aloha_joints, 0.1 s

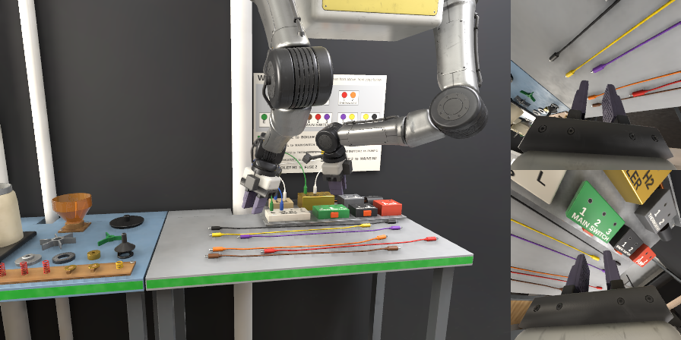R joints -27 -3 -38 102 -37 -83 -11, 176 -42 120, 18 -25 -95, 73 -61 30, 26. L joints -46 -3 -4 113 -23 -62 -38, 98 244 97, 11 27 -96, -73 -63 -26, 26. Torso joints 664. Base. Camera -770 379 368, 97 -16 -19, -16 -99 0
[-0.802, -0.053, -0.062, 1.964, -0.398, -1.085, -0.665, 0.27, -0.467, -0.050, -0.663, 1.780, -0.638, -1.443, -0.185, 0.27, 0.664, 0.000, 0.000, 0.000]

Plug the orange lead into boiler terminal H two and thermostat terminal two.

[-0.811, -0.041, -0.084, 1.981, -0.522, -1.179, -0.715, 0.27, -0.478, -0.033, -0.706, 1.774, -0.703, -1.544, -0.263, 0.27, 0.664, 0.000, 0.000, 0.000]
